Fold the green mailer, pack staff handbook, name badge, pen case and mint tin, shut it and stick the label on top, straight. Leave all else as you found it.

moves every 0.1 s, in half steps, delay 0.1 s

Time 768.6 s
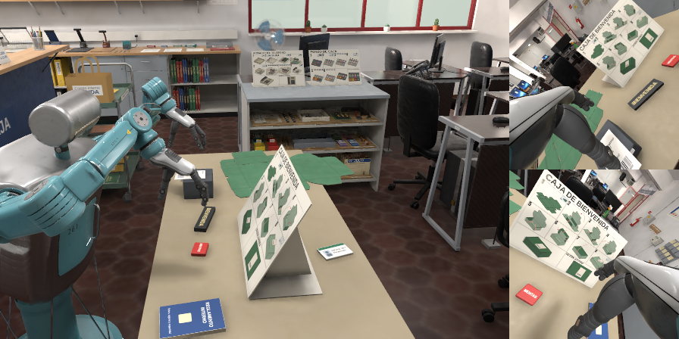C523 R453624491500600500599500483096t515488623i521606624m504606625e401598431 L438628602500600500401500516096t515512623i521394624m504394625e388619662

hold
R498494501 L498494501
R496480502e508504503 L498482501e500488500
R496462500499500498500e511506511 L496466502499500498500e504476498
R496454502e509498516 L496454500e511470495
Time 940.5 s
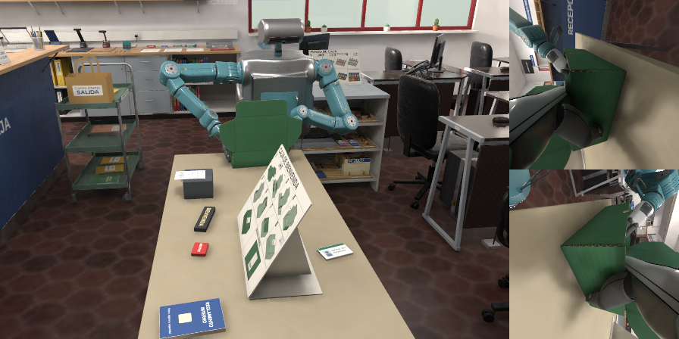C523 R472676689499576434600503502004t513544623i521561623m504564624e400588740 L533673702514572432598500520013t515461621i520432624m504434624e615656761

Li500513496
Lt505473488i500514496m500513496
Li500513496
hold
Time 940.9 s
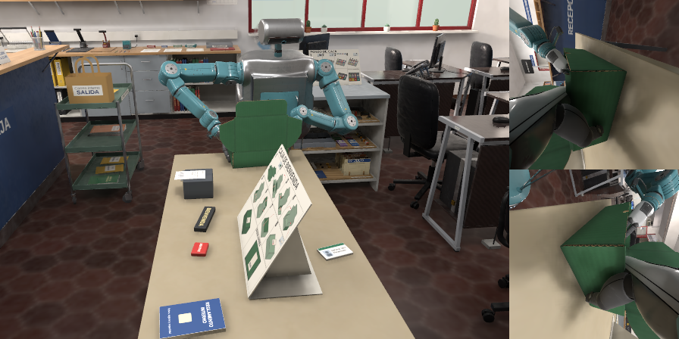C523 R472676689499576434600503502004t513544623i521561623m504564624e400588740 L533673702514572432598500520011t515461622i521434624m504436625e615656761

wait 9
L497500499
hold
Lt506474487m501513494
hold
hold
L496506500491502499500t506476489i499512497
L496510500484502498500t505478490i499511497m501512495
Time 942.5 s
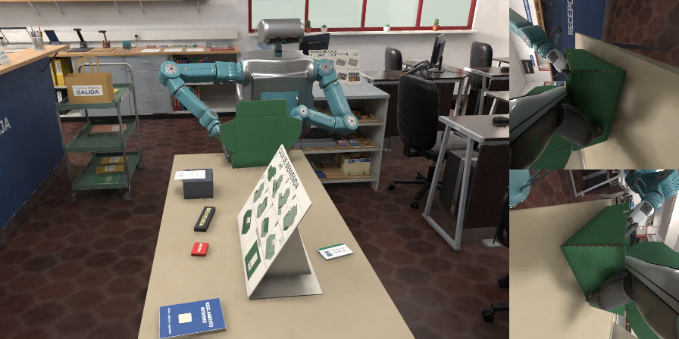C523 R472676689499576434600503502004t513544623i521561623m504564624e400588740 L534673702513572432598500519011t515460622i521434624m504436625e615656761

L496514502484500498500i499509497
L496520502483500496500t504478490m500510495
L497524503481502497500t502477490i500509497m500508497
L497530503481504497500t502478490i500507498
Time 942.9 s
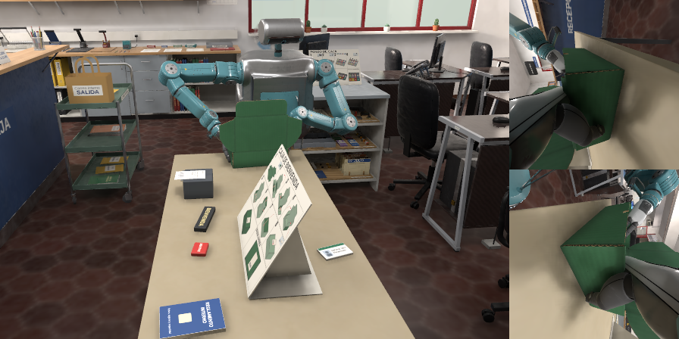C523 R472676689499575434600503502004t513544623i521561623m504564624e400588740 L533672702515566427598501520010t517462623i520436623m505438624e615658763

L497532503483504496500
hold
Li500502499
Lt502478490
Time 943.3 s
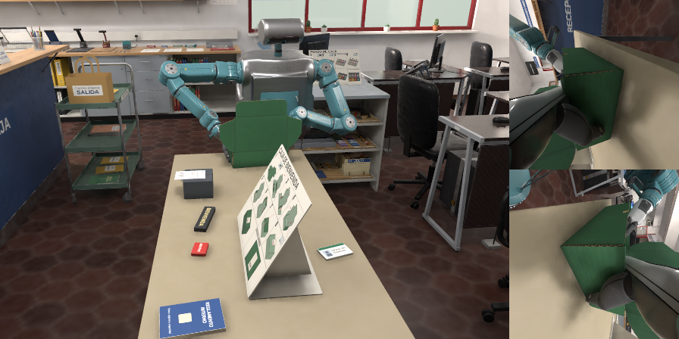C523 R472676689499575434600503502004t513544623i521561623m504564624e400588740 L533672702516565426598501521005t516462623i520442622m505442623e614658764

hold
hold
hold
L499530503t502481492i500499501m500501499
Lt502483493i500497501
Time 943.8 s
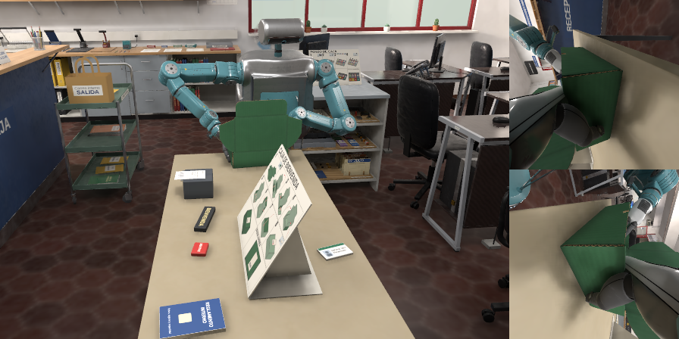C523 R472676689499575434600503502004t513544623i521561623m504564624e400588740 L533673702516565426598500522005t515462623i520442621m505442623e614658764

Lt502485494i500496501m499500500
Lt502486495
Lt502486495i500498501
Lt502486495i500498501
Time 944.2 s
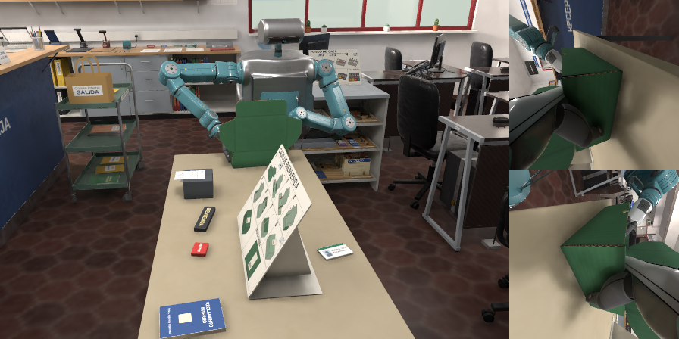C523 R472676689499575434600503502004t513544623i521561623m504564624e400588740 L533673702516565426598501521008t515463623i520438623m504441623e614658764

Lt502487495m501500500
hold
Lt502487496
Lm500499500
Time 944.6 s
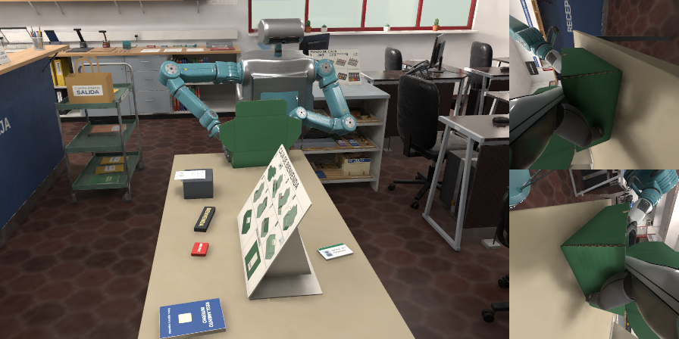C523 R472676689499576434600503502004t513544623i521561623m504564624e400588740 L533673702516565426598501521010t514464623i520436624m505441623e614658765

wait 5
Li500499500
hold
hold
hold
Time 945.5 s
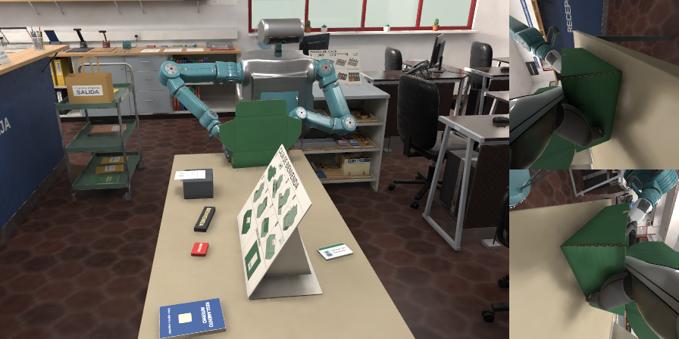C523 R472676689499575434600503502004t513544623i521561623m504564624e400588740 L533673702515565425598501521011t514464623i520435624m505440623e614658765

hold
hold
hold
hold
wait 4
